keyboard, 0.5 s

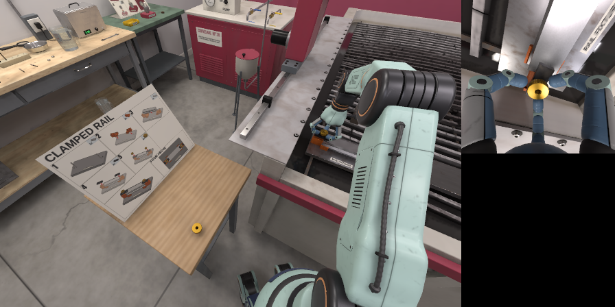R 416 587 569, 0 100 0, -61 0 -79, 38, tips 0 -27 133, 23 13 132, -23 14 133. Base. Head -12 52. Camera 1512, 0 79 62, 100 0 0

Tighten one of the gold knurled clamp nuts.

> x10 thumb 0 5 0 index -4 -2 0 middle 4 -3 0
